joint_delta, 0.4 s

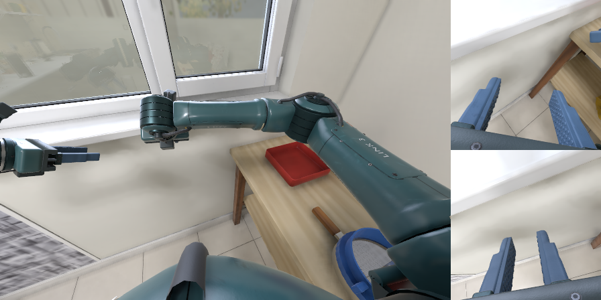R joints 92 5 -87 93 -130 84 86, 530 92 211, 67 13 -73, 9 -99 -10, 26. L joints 14 75 -2 117 -84 56 -9, 477 301 228, 60 -53 -59, -61 -79 9, 56. Torso joints 360. Base. Head -10 40. Camera 113 -15 497, 75 -13 -64, -17 -98 0

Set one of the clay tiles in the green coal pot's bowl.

R490630499623469492513500
